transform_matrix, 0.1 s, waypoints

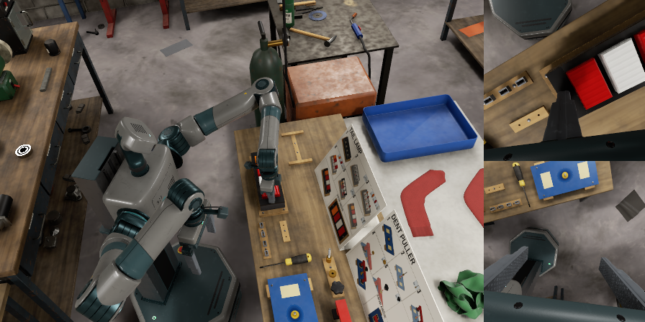R 415 -300 446, 0 0 -100, 0 -100 0, 128. L 489 170 78, 1 1 -100, -3 100 1, 0. Base. Camera 805 -856 1541, -25 62 -75, 96 26 -11
right matrix: 1.000 0.000 -0.001 0.415 0.000 -1.000 0.000 -0.300 -0.001 0.000 -1.000 0.446; gripper: 0.128
left matrix: -1.000 -0.027 0.010 0.489 -0.027 1.000 0.006 0.170 -0.010 0.006 -1.000 0.078; gripper: 0.000
base: 0.000 0.000 0.000

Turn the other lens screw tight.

right matrix: 1.000 0.000 -0.001 0.417 0.000 -1.000 -0.001 -0.299 -0.001 0.001 -1.000 0.446
left matrix: -0.935 0.354 0.001 0.487 0.354 0.935 0.000 0.169 -0.001 0.000 -1.000 0.063
